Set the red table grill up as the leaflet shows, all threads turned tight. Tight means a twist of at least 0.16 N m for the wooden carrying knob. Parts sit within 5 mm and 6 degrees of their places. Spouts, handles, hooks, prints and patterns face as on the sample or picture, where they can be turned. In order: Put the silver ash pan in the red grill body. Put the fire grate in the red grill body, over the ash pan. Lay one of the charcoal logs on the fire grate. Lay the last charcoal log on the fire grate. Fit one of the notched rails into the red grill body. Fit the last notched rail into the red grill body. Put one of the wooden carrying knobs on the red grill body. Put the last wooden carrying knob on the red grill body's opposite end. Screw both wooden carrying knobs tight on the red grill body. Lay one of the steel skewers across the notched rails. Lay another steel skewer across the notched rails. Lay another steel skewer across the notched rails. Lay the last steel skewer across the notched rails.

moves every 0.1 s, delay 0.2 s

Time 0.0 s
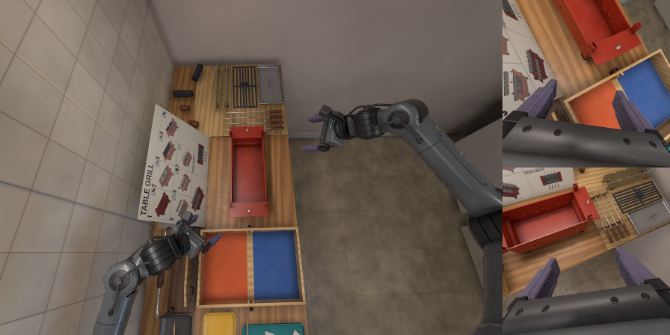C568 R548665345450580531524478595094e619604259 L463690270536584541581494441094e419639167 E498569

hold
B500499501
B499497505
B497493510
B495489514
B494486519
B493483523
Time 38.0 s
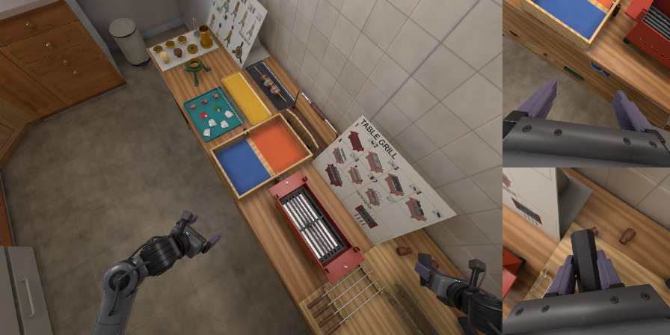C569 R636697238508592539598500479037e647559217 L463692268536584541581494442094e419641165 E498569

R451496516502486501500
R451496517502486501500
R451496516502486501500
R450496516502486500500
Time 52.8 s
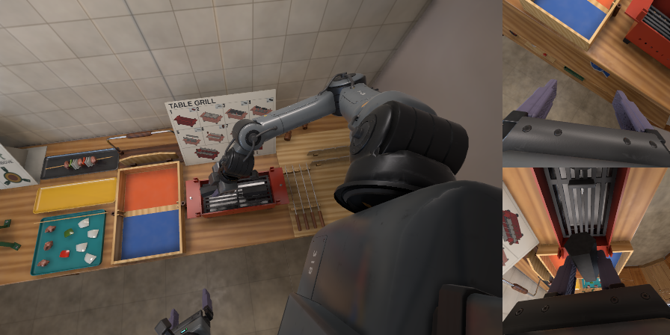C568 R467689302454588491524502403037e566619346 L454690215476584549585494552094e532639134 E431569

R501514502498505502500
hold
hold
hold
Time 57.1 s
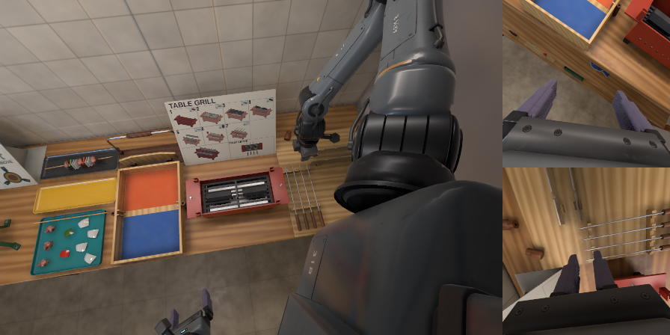C568 R557695341515599502516500401026e571558365 L454690215476584549585494552094e532639134 E431569

R549502521502500490500
R549502522502500490500
R550502521502500490500
R548502521502500491500
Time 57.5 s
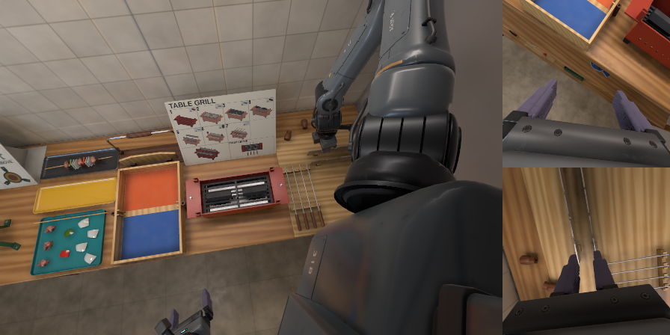C568 R578696351530595505516500401026e570557365 L454690215476584549585494552094e532639134 E431569

R543506519501500491500
R536511515501500491500
R523516509501500492500
R510518504501500494500
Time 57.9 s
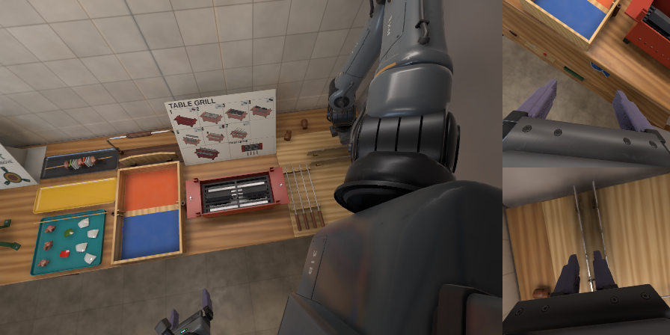C568 R599698360543590507516500401026e573562364 L454690215476584549585494552094e532639134 E431569

R503512501
R500504500
hold
hold
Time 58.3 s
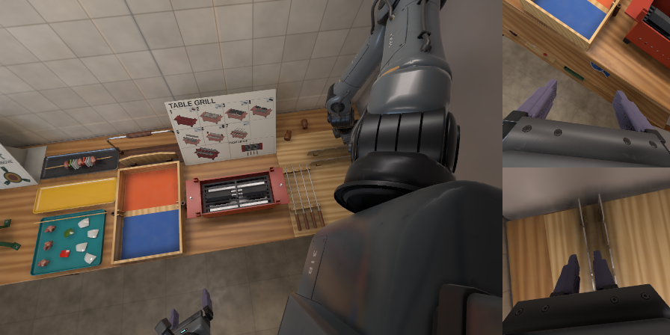C568 R604704361549587507515500401026e577569363 L454690215476584549585494552094e532639134 E431569

hold
R500500500
R500506500
R500516499
R499524498500499500500
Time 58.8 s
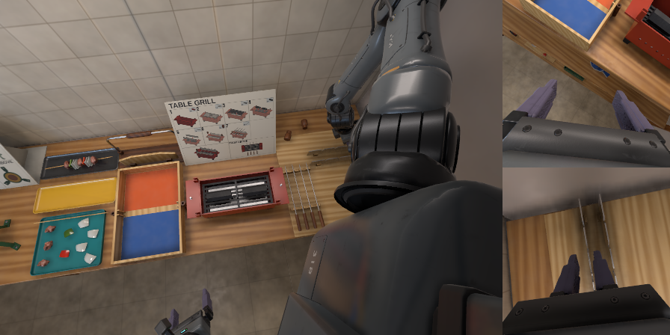C568 R603704361549587508515500401026e578570363 L454690215476584549585494552094e532639134 E431569

R499526499
R500523499
R500518500
R500514501
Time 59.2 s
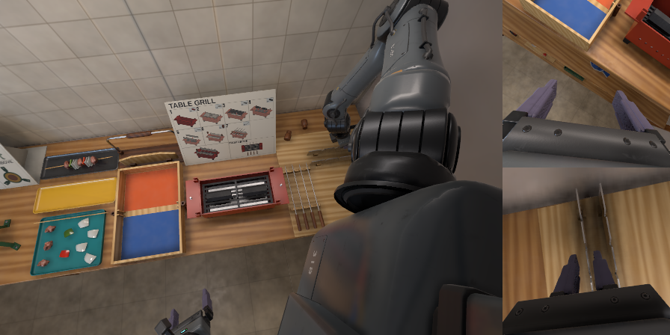C568 R603715361549587508516500401026e583581359 L454690215476584549585494552094e532639134 E431569

R500512500
R499510500500500500474
hold
R500501500
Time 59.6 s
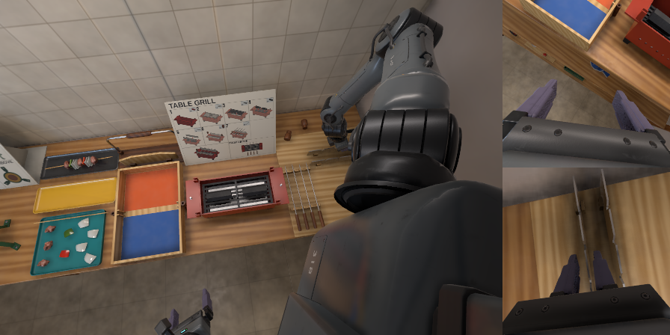C568 R603721361549587508516500401026e585587357 L454690215476584549585494552094e532639134 E431569

hold
hold
hold
hold
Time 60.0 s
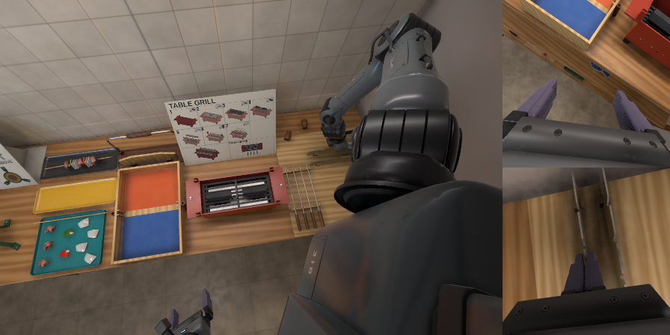C568 R603722361549587508516500401003e585588357 L454690215476584549585494552094e532639134 E431569

hold
R500489500
R500477500
R501469501
R499464499
